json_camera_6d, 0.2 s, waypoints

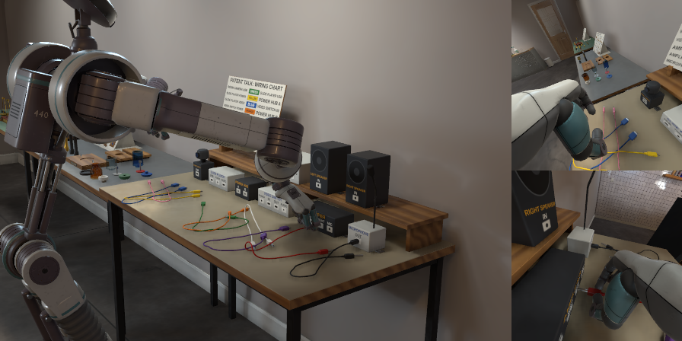R 184 199 2162, 28 86 42, 45 26 -85, 1, tips 24 42 133, 28 70 136, 9 56 79. L -382 -127 2550, 20 90 39, 59 21 -78, 20, tips 24 -30 134, 25 -87 135, 8 -54 93. Base. Camera 1571, 0 -97 -26
{"right": {"position": [0.184, 0.199, 2.162], "rotation": [0.846, -0.430, 0.314, 0.451, 0.265, -0.852], "gripper": 0.001, "thumb": [0.024, 0.042, 0.133], "index": [0.028, 0.070, 0.136], "middle": [0.009, 0.056, 0.079]}, "left": {"position": [-0.382, -0.127, 2.550], "rotation": [0.785, -0.385, 0.486, 0.587, 0.208, -0.783], "gripper": 0.020, "thumb": [0.024, -0.030, 0.134], "index": [0.025, -0.087, 0.135], "middle": [0.008, -0.054, 0.093]}, "base": [0.000, 0.000, 0.000]}

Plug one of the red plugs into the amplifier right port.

{"right": {"position": [0.188, 0.198, 2.166], "rotation": [0.850, -0.433, 0.299, 0.436, 0.263, -0.860], "gripper": 0.000, "thumb": [0.028, 0.068, 0.118], "index": [0.033, 0.045, 0.118], "middle": [0.009, 0.056, 0.079]}, "left": {"position": [-0.382, -0.127, 2.550], "rotation": [0.785, -0.385, 0.486, 0.587, 0.208, -0.783], "gripper": 0.020, "thumb": [0.024, -0.030, 0.134], "index": [0.025, -0.087, 0.135], "middle": [0.008, -0.055, 0.093]}, "base": [0.000, 0.000, 0.000]}
